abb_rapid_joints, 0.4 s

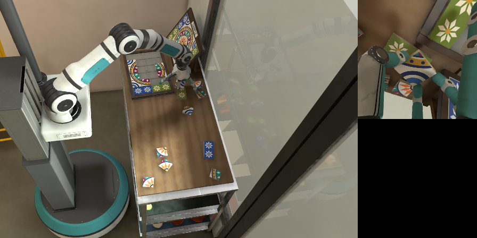R joints -23 55 78 4 44 -46, 652 270 83, 3 6 -100, 39 92 7, 53, tips 0 -35 147, 106 -34 136, 21 27 147, -20 28 147, -99 -32 140. Torso joints 745. Base. Camera 300 -886 1539, 17 52 -83, 98 -18 9
MoveAbsJ [-23.5,55.0,77.8,3.8,44.1,-46.3], vmax, fine, tool0;
g_MoveTo 53.3;
Set_thumb [0.0,-35.2,147.0];
Set_index [105.8,-34.4,135.6];
Set_middle [20.8,27.4,147.0];
Set_ring [-20.0,28.0,146.8];
Set_little [-99.3,-32.0,139.6];
Set_torso [744.8];
Set_base [0.0,0.0,0.0];

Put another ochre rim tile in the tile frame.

MoveAbsJ [-29.7,51.8,85.4,0.4,37.5,0.3], vmax, fine, tool0;
g_MoveTo 38.4;
Set_thumb [0.0,-30.3,145.6];
Set_index [106.3,-34.3,135.4];
Set_middle [20.0,24.0,146.0];
Set_ring [-18.4,24.6,145.9];
Set_little [-99.2,-32.0,139.7];
Set_base [0.0,0.1,0.0];
